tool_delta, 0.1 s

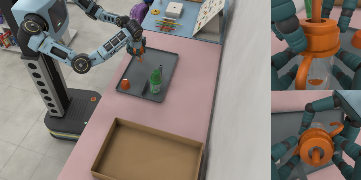R 8 886 1037, 9 91 40, 37 -40 84, 58, tips 19 -37 131, 19 37 131, -19 36 131, -19 -36 131. L 10 938 1064, 43 45 -78, -90 25 -35, 51, tips 19 33 131, 19 -34 131, -19 -33 131, -19 32 131. Base. Camera 1060, -1 77 64, 100 1 0

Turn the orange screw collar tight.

R501500483t500500500i500500500m500501500r500499500 L500500500500500500486t500471492i500547478m500546478r500456479 B500500500
